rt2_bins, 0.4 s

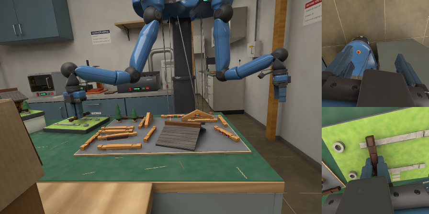R 313 -646 59, 0 0 -100, -40 -92 0, 13. L 352 405 57, 7 5 -100, 88 -47 4, 94. Base. Camera 1175 -316 271, -97 9 -23, 11 99 -7

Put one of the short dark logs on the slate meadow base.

0 130 132 116 128 128 130 254 128 128 128 128 128 128 0 128 128 128
